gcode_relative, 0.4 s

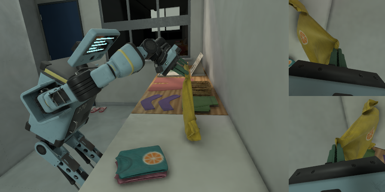R 721 -111 378, 77 26 -59, -63 13 -77, 4. L 720 151 379, 77 -27 -58, 63 13 77, 3. Base. Camera 724 -956 556, -22 92 -31, 97 21 -7

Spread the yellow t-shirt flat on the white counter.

T1 G91 G1 X-51.8 Y-0.4 Z-45.5 A-0.2 B5.0 C0.7 S2.8
T2 G91 G1 X-51.1 Y1.0 Z-45.5 A0.0 B5.1 C-0.7 S0.0
